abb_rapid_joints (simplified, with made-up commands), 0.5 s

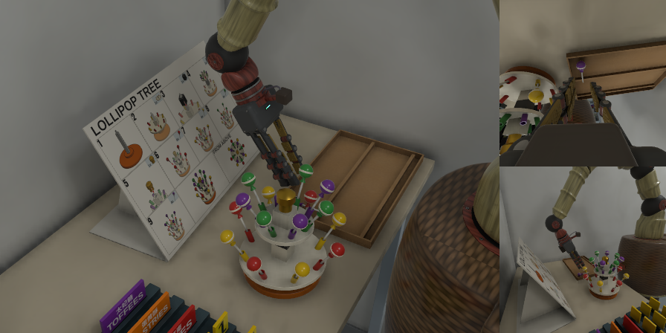R joints 0 32 34 84 -11 59 1, 486 -42 102, -48 -16 -86, 14 -98 10, 32. Torso joints 331. Base. Camera -51 712 788, 53 -61 -59, -76 -65 0
MoveAbsJ [-0.1,32.5,34.0,83.7,-10.7,59.2,1.3], v10, fine, tool0;
g_MoveTo 31.9;
Set_torso [331.0];
Set_base [0.0,0.0,0.0];

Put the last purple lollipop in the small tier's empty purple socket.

MoveAbsJ [1.7,42.4,32.1,76.4,-8.2,65.4,-6.4], v100, fine, tool0;
